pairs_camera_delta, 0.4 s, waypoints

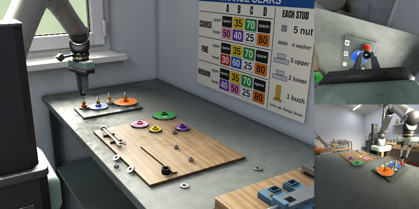R -295 -58 1491, 1 95 31, -74 -21 64, 23. Base. Camera 506, -1 -95 -32

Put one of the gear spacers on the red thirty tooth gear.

position x=+0 y=+9 z=+3 rotation rx=-0.1 ry=+0.0 rz=+0.0 grip=-23
